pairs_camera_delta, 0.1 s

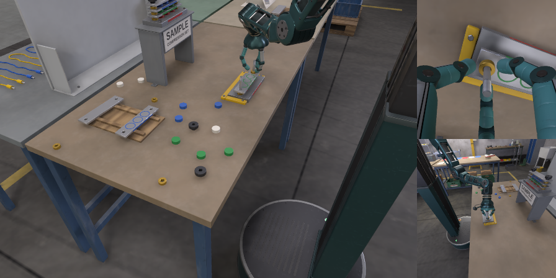R 193 -307 1244, 2 76 65, -59 53 -60, 32, tips 0 -25 153, 21 12 153, -21 12 153. Base. Camera 1442, -2 -76 -65

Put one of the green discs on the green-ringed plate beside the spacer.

position x=-1 y=-27 z=-25 rotation rx=-0.1 ry=+0.0 rz=+0.0 grip=+1 thumb thumb_x=+0 thumb_y=-1 thumb_z=+0 index index_x=+0 index_y=+0 index_z=+0 middle middle_x=+0 middle_y=+0 middle_z=+0 | base forward=+0 left=+0 turn_left=+0.0
